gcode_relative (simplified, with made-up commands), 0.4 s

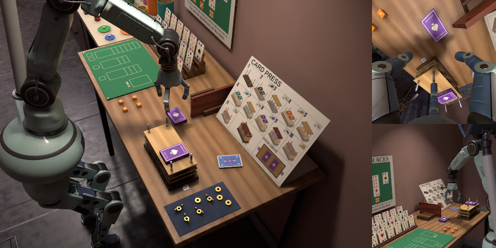R 391 -185 166, 0 0 -100, 39 -92 0, 94, tips 0 -56 147, 48 28 147, -47 27 146. Base. Camera -28 -1146 1079, 32 63 -71, 89 -45 0

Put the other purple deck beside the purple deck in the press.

G91 G1 X16.7 Y29.0 Z-18.4 A0.2 B0.2 C-31.7 S94.6
